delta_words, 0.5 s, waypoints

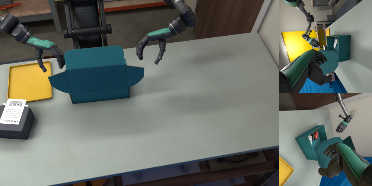R -338 922 763, 22 78 -59, 96 -6 28, 51, tips 15 14 125, 21 80 125, 4 80 125, -12 79 122, -28 81 109. L 46 903 792, -28 60 -75, 95 4 -32, 49, tips 15 -14 124, 21 -79 125, 4 -79 125, -13 -80 122, -28 -82 109. Base. Camera 1885, 1 82 57, 100 -1 0

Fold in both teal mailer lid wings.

R left 13 up 14 near 51 tipnear 16 ccw 23 tipright 7 open 1t500500500i500500500r500500500l500500500 L left 16 down 7 near 50 tipnear 6 cw 12 tipleft 3 close 1t500500500i500500500m500500500r500500500l500500500 B500500500
